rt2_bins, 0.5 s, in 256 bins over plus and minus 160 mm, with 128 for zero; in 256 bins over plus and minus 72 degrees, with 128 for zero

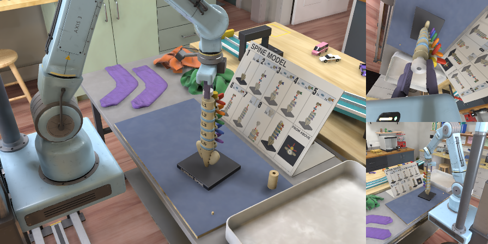R 476 -79 314, 0 0 -100, 70 71 0, 28. Base. Camera -48 -874 871, 39 72 -58, 87 -49 -2

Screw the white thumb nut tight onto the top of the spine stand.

0 130 118 128 128 128 32 255 128 128 128
